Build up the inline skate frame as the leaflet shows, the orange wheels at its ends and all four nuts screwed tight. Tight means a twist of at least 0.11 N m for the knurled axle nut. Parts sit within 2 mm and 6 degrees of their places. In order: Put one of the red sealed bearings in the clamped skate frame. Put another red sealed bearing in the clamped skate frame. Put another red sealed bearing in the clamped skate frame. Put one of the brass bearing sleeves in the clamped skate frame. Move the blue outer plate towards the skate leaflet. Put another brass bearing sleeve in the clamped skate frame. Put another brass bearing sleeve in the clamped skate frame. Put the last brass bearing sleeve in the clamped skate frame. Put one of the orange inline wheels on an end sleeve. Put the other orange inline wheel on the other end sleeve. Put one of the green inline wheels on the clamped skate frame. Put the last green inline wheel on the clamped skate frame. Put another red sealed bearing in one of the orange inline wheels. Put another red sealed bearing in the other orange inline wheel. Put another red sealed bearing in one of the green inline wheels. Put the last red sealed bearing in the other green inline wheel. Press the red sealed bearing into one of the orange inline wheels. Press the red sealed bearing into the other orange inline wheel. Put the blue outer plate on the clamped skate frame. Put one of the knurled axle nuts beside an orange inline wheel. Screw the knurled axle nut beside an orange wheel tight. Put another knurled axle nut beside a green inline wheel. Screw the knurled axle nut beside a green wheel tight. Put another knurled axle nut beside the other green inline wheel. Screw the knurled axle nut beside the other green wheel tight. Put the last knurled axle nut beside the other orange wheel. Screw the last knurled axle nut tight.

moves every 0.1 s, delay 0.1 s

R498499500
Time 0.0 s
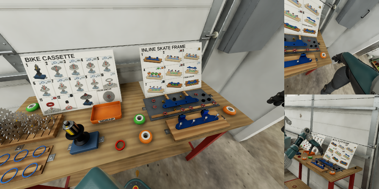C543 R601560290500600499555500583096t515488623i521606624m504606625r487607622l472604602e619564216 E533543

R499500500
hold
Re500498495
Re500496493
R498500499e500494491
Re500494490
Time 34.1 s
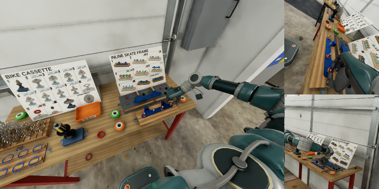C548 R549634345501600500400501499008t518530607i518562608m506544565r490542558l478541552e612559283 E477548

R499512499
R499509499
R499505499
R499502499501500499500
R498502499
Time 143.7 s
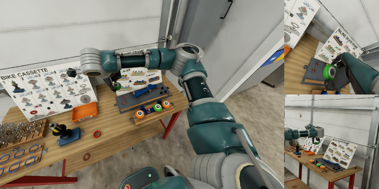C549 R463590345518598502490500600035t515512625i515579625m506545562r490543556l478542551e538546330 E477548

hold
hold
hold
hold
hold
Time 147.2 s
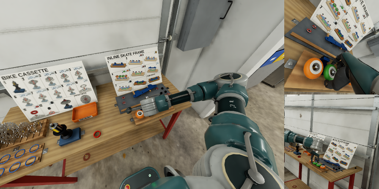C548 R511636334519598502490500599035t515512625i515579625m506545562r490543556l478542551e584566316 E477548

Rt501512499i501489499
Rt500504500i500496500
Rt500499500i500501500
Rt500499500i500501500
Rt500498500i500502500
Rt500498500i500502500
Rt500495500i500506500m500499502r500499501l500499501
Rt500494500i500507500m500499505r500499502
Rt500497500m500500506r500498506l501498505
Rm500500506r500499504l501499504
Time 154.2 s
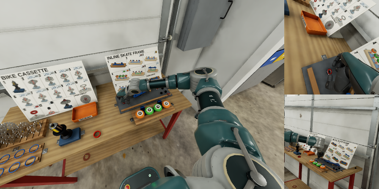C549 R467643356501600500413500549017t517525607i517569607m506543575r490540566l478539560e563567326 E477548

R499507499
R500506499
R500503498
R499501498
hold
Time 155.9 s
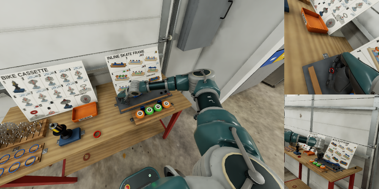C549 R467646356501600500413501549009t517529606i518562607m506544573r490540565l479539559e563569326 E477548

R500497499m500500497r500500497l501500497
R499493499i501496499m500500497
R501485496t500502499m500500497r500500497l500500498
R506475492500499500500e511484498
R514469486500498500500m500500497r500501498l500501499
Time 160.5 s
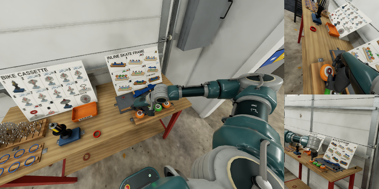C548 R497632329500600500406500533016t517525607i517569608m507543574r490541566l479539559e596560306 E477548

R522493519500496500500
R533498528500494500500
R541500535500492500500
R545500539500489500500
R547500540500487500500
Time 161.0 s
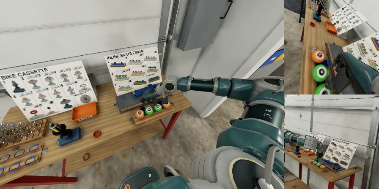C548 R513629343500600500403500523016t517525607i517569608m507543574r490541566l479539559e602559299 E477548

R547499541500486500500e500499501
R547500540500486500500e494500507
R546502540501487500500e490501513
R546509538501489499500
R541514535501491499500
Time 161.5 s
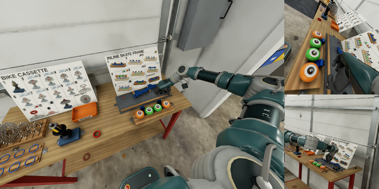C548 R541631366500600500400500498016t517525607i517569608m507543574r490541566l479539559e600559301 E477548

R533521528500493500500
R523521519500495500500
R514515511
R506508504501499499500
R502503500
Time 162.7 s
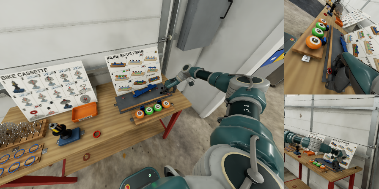C549 R552642376500600500400500490016t517525607i517569608m507543574r490541566l479539559e593565308 E477548

R499505499
R499503499
hold
hold
hold
hold
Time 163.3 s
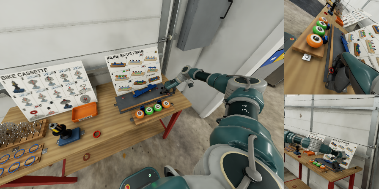C549 R553644376500600500400500490016t517525607i517569608m507543574r490541566l479539559e592566308 E477548

hold
R500499498
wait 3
Rt501505500i501495500
hold
Ri500495500
Rt500502500i500495500
Rt499500500i499500500
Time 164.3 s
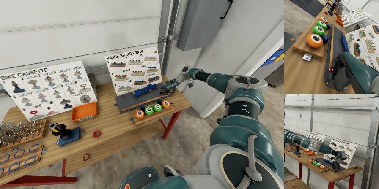C549 R553644376500600500400500490009t518529607i518564608m507543574r490541566l479539559e593566308 E477548

Rt500499499i501498499r500500499
Rt500501498i500497498m500500497r500500497l500500498
hold
Rt500504499i500496499m500500497r500500497l501500497
Rm500500497r500500497
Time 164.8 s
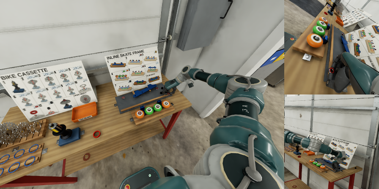C549 R553644376500600500400500490008t517529606i518562607m507544571r490541563l479539557e593566308 E477548

R500496499m500500497l501500498
R500492499i501496499m500500497r500500497l500500498
R498484495m500500497l500500498
R496475489m500500497r500501497l500501498e510488492
R492469480
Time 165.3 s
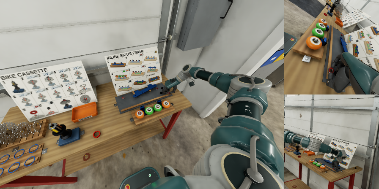C549 R552638374500600500400500490007t517530607i518562608m507544566r490541559l479540554e595563306 E477548

R489470470
R486477461m500501499r500501499l500501499
R484486454
R483496455
R486503462
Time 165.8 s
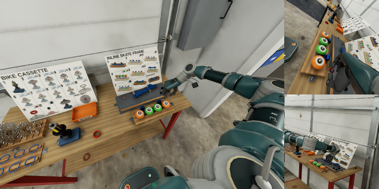C548 R546628357500600501400500490008t517530607i518562608m507545564r490542558l478541552e605559296 E477548

R490507473
R494508484
R497506492
hold
hold
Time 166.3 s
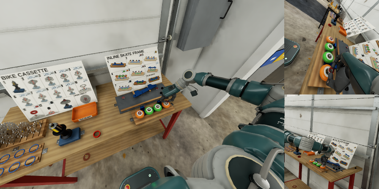C548 R542632347500600500400500490008t517530607i518562608m507545564r490542558l478541552e609559290 E477548

hold
R499500499
R498501499
R498502499
R499503499
R499503498
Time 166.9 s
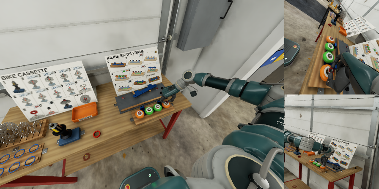C548 R542633348500600500400500490008t517530606i518562608m507545564r490542558l478541552e608559290 E477548

R499504498
R499505499
R499505499
R499504499
hold
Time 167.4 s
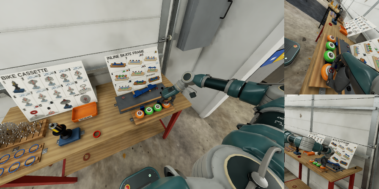C548 R542635347500600500400500490008t517530607i518562608m507545564r490542558l478541552e608560291 E477548

R499501499
hold
hold
hold
Rt500501499i500498499
Rt499500500i500500501
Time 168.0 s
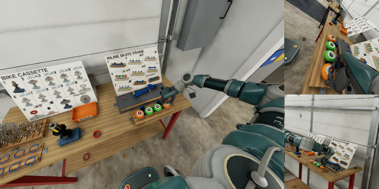C548 R542636348500600500400500490008t518530607i518562608m507545564r490542558l478541552e608560291 E477548

Rt500499500i500501500
Rt500498500i500502500
Rt500497500i500503499
Rt500496501i500503500
Rt499496500i499506500m500499504r500500502l500499502
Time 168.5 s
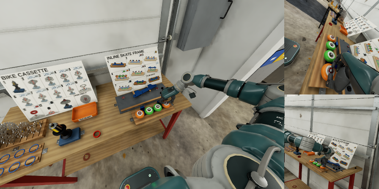C548 R542636348500600500400500490013t517527607i518565608m507545564r490542558l478541552e608560291 E477548

Ri499504500m500500506r500500504l500499504
Ri499503500m500499507r500499503l500499503
Ri499502500m500500505
R499496498i499501500m500500503r500500502l500500502
R499492498m500500502r500500502
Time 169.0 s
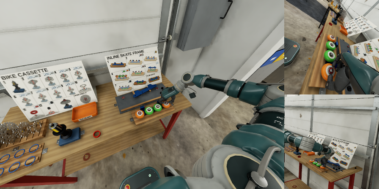C548 R542636347500600500400500490017t517524607i517570608m507544572r490541561l478540556e608560291 E477548

R497487499i500499500
R493485501r500500502l500500502
R484487503500500499500
R473492505r500500502
R461497509r500499502l501499501e483500525
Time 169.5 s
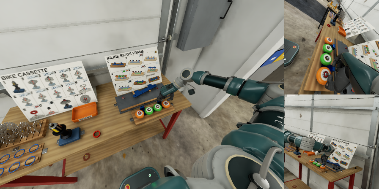C548 R537630349501600500400501490017t516524607i517569608m507543574r490541564l478540559e607559292 E477548

R451499512e476499532
R444499513e470500535
R441499513e465502536
R441500513e463501534
R441500514e458502533
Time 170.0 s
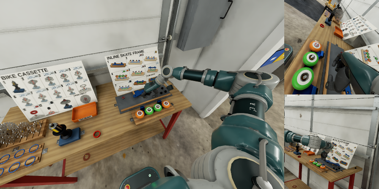C548 R508629357501600500400501490017t516524607i517569608m507543574r490540566l479539560e590559312 E477548

R441500514e455502531
R440501513e454502527
R442507513e451506524
R444513513e450510520
R451520511e453514515
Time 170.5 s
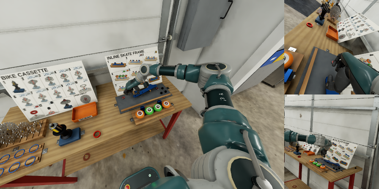C549 R480632364501600500400501490017t516524607i517569608m507543574r490540566l479539560e570561324 E477548

R460523508e459517510
R472520506e470515505
R484515502
R494508500
R498503499
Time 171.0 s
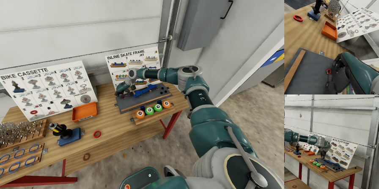C549 R465641368501600500400501490017t516524607i517569608m507543574r490540566l479539560e551567329 E477548

hold
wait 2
R500502499
R500505499
R500507499
R499506499
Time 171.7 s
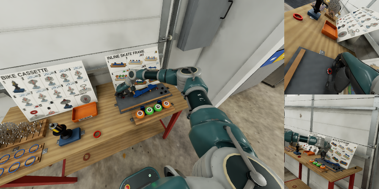C549 R464643368501600500400501490017t516524607i517569608m507543574r490540566l479539560e550569329 E477548

R499505499
R500503498
R500501498
hold
hold
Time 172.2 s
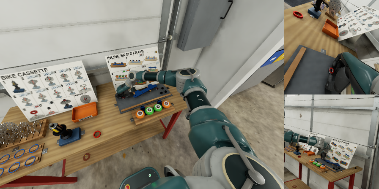C549 R465646368501600500400501490017t516524607i517569608m507543574r490540566l479539560e550570328 E477548

Rt501505500i501495500
hold
Ri501495500
Rt500502500i500495500
Rt500502500i500495500
Rt500498499i500499499
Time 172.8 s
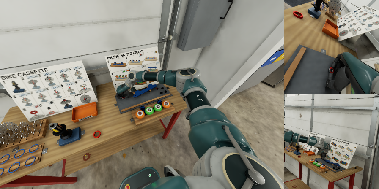C549 R465646368501600500400501490009t517529607i518563608m507543574r490540566l479539560e550570328 E477548

Rt500501498i500498498m500500499r500500498l500500499
Rt500502498m500500497r500500497l501500497
Rt501504499i501497499
Ri501496499m500500497r500500497l501500497
R499497499m500500497r500500497
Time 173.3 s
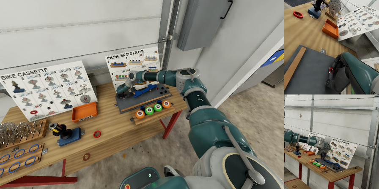C549 R465645368501600500400501490008t518530606i518562608m507544571r491540563l479539556e550570329 E477548

R499493499t500502499m500500497l500500498
R503484496m500500497r499500497l500500498
R509473492
R518467486m500500497r500501498l500501498e527478496
R527466480e535477493
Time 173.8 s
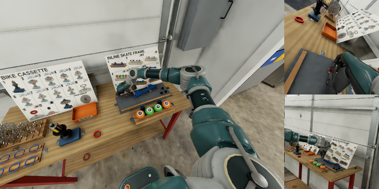C549 R468636365501600501400501490007t518530606i518562608m507544566r490540559l479539553e557564328 E477548

R537474474e546481486
R544484468m500501499r499501499l500501499e551488481
R548492464e552492476
R550498463e552498471
R549499464e550500467
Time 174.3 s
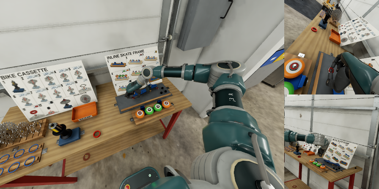C549 R490627350500600501400500490008t518530606i518562608m507545564r490541558l478541552e582557317 E477548

R548501465e546501465
R542502469e538501467
R533504475
R523507483
R513509490
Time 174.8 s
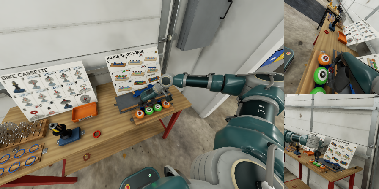C548 R509629336500600501400500490008t518530606i518562608m507545564r490541558l478541552e598557304 E477548

R506507495
R501503497
hold
hold
hold
R499500499
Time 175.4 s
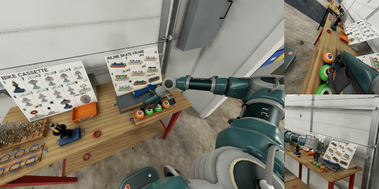C548 R512631334501600500400501490008t518530606i518562608m507545564r490541558l478541552e601558301 E477548

R499501500
R499503499
R499504499
R499504498
R499504499
R499505499
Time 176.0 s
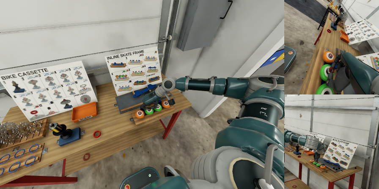C548 R512633335501600500400501490008t518530606i518562608m507545564r490541558l478541552e600559301 E477548

R499505499
R499504498
R499503498
hold
hold
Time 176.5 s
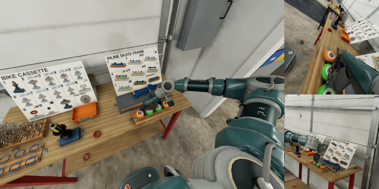C548 R511636335501600500400501490008t518530606i518562608m507545564r490541558l478541552e600559302 E477548

hold
Rt499501500i500497499
Rt501500500i500499500
Rt500499500i500501500
R500499499t500498500i500502500
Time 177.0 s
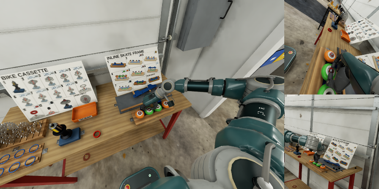C548 R511636335501600500400501490008t518530607i518562608m507545564r490541558l478541552e600559302 E477548

Rt500497500i500503500
Rt499495500i499506500m500500502r500500502l500500501
Rt499497500m500499505r500500503l500499504
Rm500499507r500499503l500499503
Rm500500506r500500502l501498503
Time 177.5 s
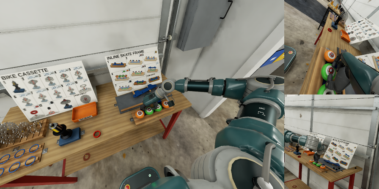C548 R512636335501600500400501490016t517525607i517568608m507544568r490541560l478540555e600559302 E477548

Rm499500504r500500502l501499503
R499497499m499500503r500500502l501499503
R499492499m500500502r500500502
R500487499500502500500r500500502l500500502
R500485501500506501500r500500502
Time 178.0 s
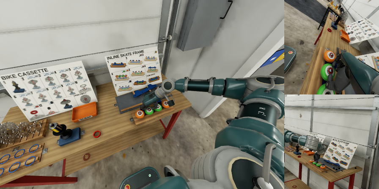C548 R512634335501600500400501490016t517525607i517569608m506543574r490541563l479538558e600559301 E477548

R502487506501513500500r500500502
R504493511501521500500
R505498516500527500500r500499501
R507500521500531500500
R509499526500533500500
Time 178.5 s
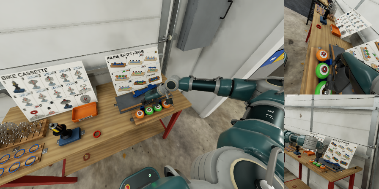C548 R514630341500600500403500524016t517525607i517569608m506544574r490540566l478539560e604558297 E477548

R511499531500533500500
R512499535501533500500e498498504
R512500537501533500500e494498507
R513499537501533500500e492498510
R513499537500533499500
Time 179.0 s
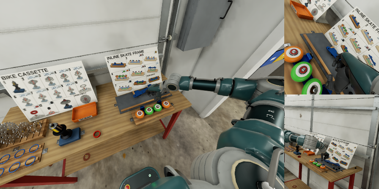C548 R519630357500600500429500570016t517525607i517569608m506544574r490540566l478539560e603558298 E477548

R513499538500533499500
R513500538501534500500
R513500537501534500500
R513501535500533499500
R511505532500533499500e476501522
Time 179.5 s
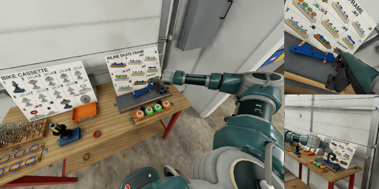C548 R527630377500600500481500598016t517525607i517569608m506544574r490540566l478539560e596558306 E477548

R510513527500534499500e471503524
R508519521501532499500
R506524516501528499500
R504522510500522500500
R502516505500514500500
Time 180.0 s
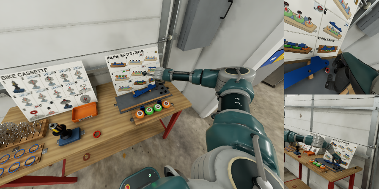C549 R532637391501600500537500593016t517525607i517569608m506544574r490540566l478539560e583561317 E477548

R501508501500507499500
hold
hold
hold
hold
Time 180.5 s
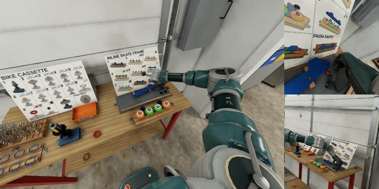C549 R533642392501600500549500587016t517525607i517569608m506544574r490540566l478539560e578563319 E477548

R499502499
R499505499
R499507499
R499506499
R500505499
R500503499
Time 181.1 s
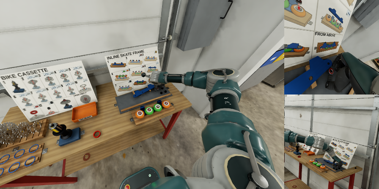C549 R533645392501600500549500587016t517525607i517569608m506544574r490540566l478539560e577565319 E477548

hold
hold
hold
Rt501505500i501495500
hold
Ri500495500
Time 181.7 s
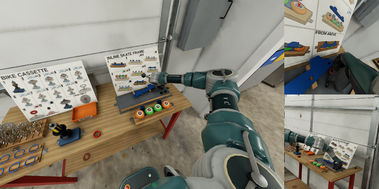C549 R533645392501600500549500587011t518528607i518565608m506544574r490540566l478539560e577565319 E477548

Ri500495500
Rt500502500i501495500
Rt499498499i500499499
Rt499501498i500498498m500500498r500501498l500501498
Rt500502498i500497498m500500497r500500497l501500497
